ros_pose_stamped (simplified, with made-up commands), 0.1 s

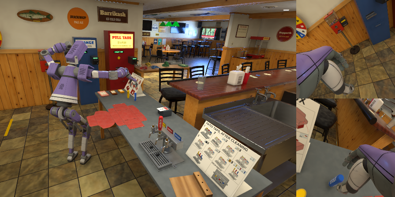R 386 -626 202, 0 0 -100, 26 -96 -1, 48, tips 15 15 124, 24 78 126, 6 78 125, -10 40 66. L 469 330 460, 0 0 -100, -57 -82 0, 46, tips 15 -16 124, 23 -77 125, 7 -77 125, -10 -40 66. Base. Camera -1588 -1244 881, 91 19 -38, 23 -97 4
right_pose: {position: {x: 0.3862, y: -0.6261, z: 0.2018}, orientation: {x: -0.991, y: -0.133, z: 0.001, w: 0.003}}
right_gripper: {position: 0.0482}
right_thumb: {thumb_x: 0.0153, thumb_y: 0.0149, thumb_z: 0.1241}
right_index: {index_x: 0.0238, index_y: 0.0778, index_z: 0.1258}
right_middle: {middle_x: 0.0060, middle_y: 0.0783, middle_z: 0.1251}
right_ring: {ring_x: -0.0102, ring_y: 0.0402, ring_z: 0.0665}
left_pose: {position: {x: 0.4690, y: 0.3297, z: 0.4600}, orientation: {x: -0.955, y: 0.296, z: 0.000, w: 0.001}}
left_gripper: {position: 0.0459}
left_thumb: {thumb_x: 0.0146, thumb_y: -0.0160, thumb_z: 0.1243}
left_index: {index_x: 0.0235, index_y: -0.0766, index_z: 0.1251}
left_middle: {middle_x: 0.0067, middle_y: -0.0773, middle_z: 0.1252}
left_ring: {ring_x: -0.0099, ring_y: -0.0404, ring_z: 0.0656}
base: {forward: 0.0000, left: 0.0000, turn_left: 0.000}

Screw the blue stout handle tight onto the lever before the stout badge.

right_pose: {position: {x: 0.3765, y: -0.6422, z: 0.1647}, orientation: {x: -0.991, y: -0.133, z: -0.001, w: 0.001}}
right_gripper: {position: 0.0481}
right_thumb: {thumb_x: 0.0154, thumb_y: 0.0148, thumb_z: 0.1241}
right_index: {index_x: 0.0238, index_y: 0.0774, index_z: 0.1250}
right_middle: {middle_x: 0.0061, middle_y: 0.0781, middle_z: 0.1249}
right_ring: {ring_x: -0.0099, ring_y: 0.0402, ring_z: 0.0660}
left_pose: {position: {x: 0.4692, y: 0.3298, z: 0.4599}, orientation: {x: -0.955, y: 0.296, z: 0.000, w: 0.002}}
left_gripper: {position: 0.0460}
left_thumb: {thumb_x: 0.0148, thumb_y: -0.0157, thumb_z: 0.1243}
left_index: {index_x: 0.0235, index_y: -0.0768, index_z: 0.1251}
left_middle: {middle_x: 0.0066, middle_y: -0.0767, middle_z: 0.1252}
left_ring: {ring_x: -0.0099, ring_y: -0.0404, ring_z: 0.0657}
base: {forward: -0.0002, left: -0.0001, turn_left: 0.000}
